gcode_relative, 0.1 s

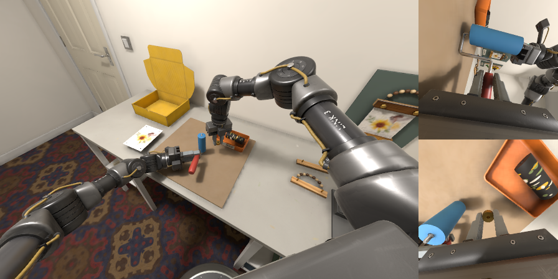R 631 -210 880, 0 0 -100, 5 -100 0, 23. L 577 -93 879, -6 -100 0, 0 0 100, 22. Base. Head -16 44. Camera 129 -23 1412, 69 -20 -69, -27 -96 0

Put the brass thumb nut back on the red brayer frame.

T1 G91 G1 X0.7 Y3.9 Z6.4 A0.0 B0.0 C3.9 S9.1
T2 G91 G1 X0.0 Y0.0 Z0.0 A0.0 B0.0 C0.0 S0.0
